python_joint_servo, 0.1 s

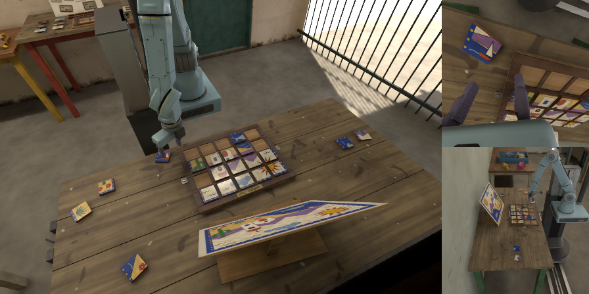R joints 108 28 -6 135 5 19 -66, -79 -325 68, 0 0 -100, 89 46 0, 62. Torso joints 529. Base. Camera -113 -899 656, 22 63 -75, 93 -37 -4
arm.servo_j([1.881, 0.494, -0.111, 2.363, 0.094, 0.338, -1.145])
arm.gripper.move(0.062)
torso.move(0.529)
base.move(0.000, 0.000, 0.000)

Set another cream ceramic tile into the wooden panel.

arm.servo_j([2.056, 0.490, -0.017, 2.381, -0.054, 0.313, -1.423])
